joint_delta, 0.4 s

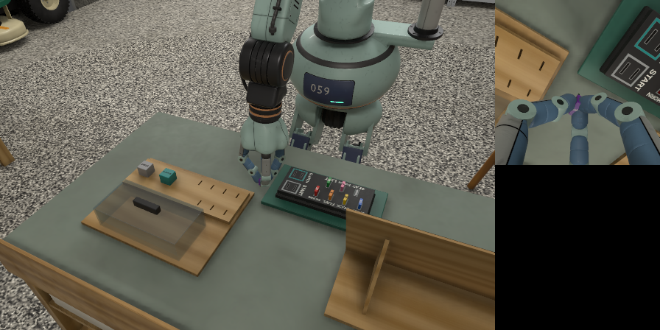R joints 1 37 105 -1 26 -90, 490 -14 834, 7 -1 -100, 1 100 -1, 0, tips 0 -9 144, 6 5 144, -4 5 144. Torso joints 281. Base. Camera 1005 218 1354, -68 -35 -65, -43 90 -4

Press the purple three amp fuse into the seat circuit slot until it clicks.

R384470578448460663538t500528480i469480468m531479467 B500500500
